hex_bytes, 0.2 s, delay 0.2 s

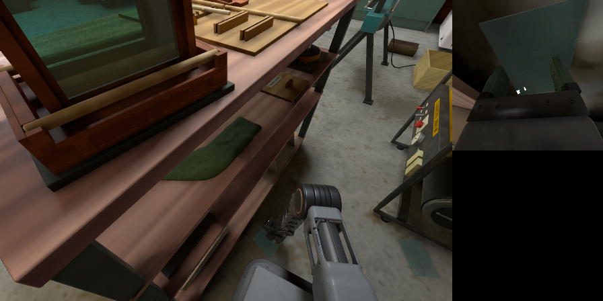R 210 1005 368, -18 97 17, 69 25 -68, 77. Base. Head 28 48. Camera 1038, 0 74 67, 100 0 0

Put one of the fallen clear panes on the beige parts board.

8008018008117FF7F735D800800800800800
